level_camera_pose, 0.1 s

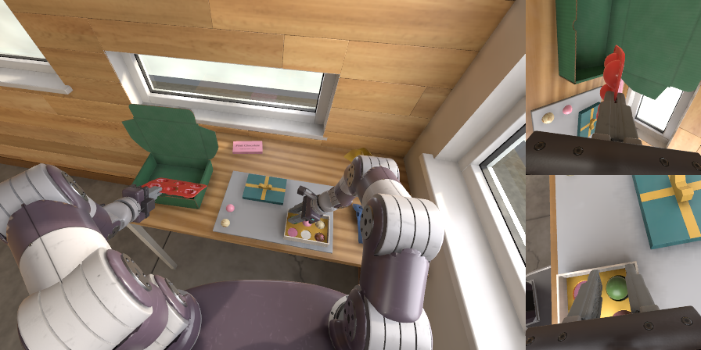R 118 841 440, -60 79 11, 19 0 98, 34. L -344 646 426, 16 57 81, 11 -82 56, 2. Base. Camera 898, 0 80 60, 100 0 0
R530710360440579511519500598034 L414662356516557581511418556002 B500500500

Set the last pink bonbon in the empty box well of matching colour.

R523705361439578512519500598034 L414661356516557581511418556000
